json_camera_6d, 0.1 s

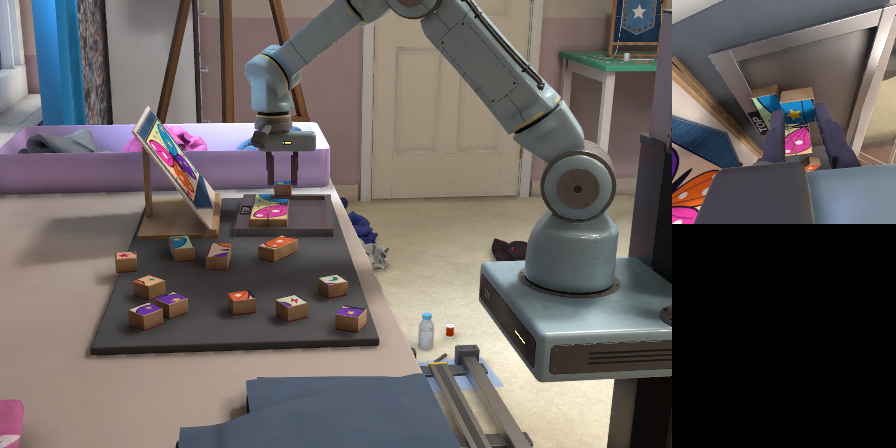R -115 -85 1651, 0 97 23, 100 0 2, 31. Camera 482, 1 -96 -30
{"arm": {"position": [-0.115, -0.085, 1.651], "rotation": [-0.025, -0.230, 0.973, 1.000, -0.004, 0.025], "gripper": 0.031}}

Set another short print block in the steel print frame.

{"arm": {"position": [-0.115, -0.084, 1.649], "rotation": [-0.027, -0.261, 0.965, 0.999, 0.034, 0.037], "gripper": 0.027}}
